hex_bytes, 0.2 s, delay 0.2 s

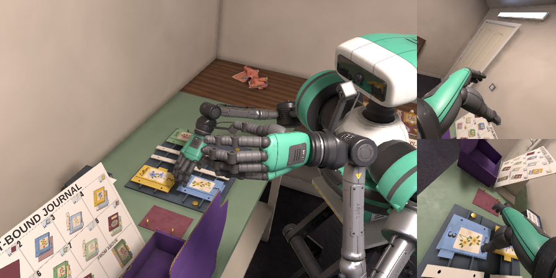R 14 886 1100, 5 100 7, -53 9 -84, 96, tips 2 14 125, 21 130 107, 4 130 108, -13 131 105, -30 123 86. L 51 369 564, -89 11 44, 45 22 86, 96, tips 15 12 123, 21 -106 124, 4 -106 125, -13 -107 122, -28 -104 102. Base. Camera 979, 3 56 83, 100 -6 0

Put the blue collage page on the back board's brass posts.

83079D8428277E175A000800800800800800800800800800800800800800800800800800800800800800000800800800800800800800800800800800800800800800800800800
